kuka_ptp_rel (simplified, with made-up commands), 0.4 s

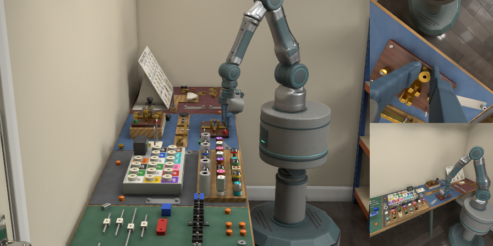R joints -25 18 135 0 27 14, 369 157 803, 0 0 -100, -19 98 0, 23. Torso joints 63. Base. Camera 842 2542 1626, -11 -94 -32, -99 12 -1

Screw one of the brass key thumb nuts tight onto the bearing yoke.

PTP_REL {A1 -0.07, A2 0.29, A3 -0.48, A4 0.08, A5 0.20, A6 8.93}
GRIP(15.6)
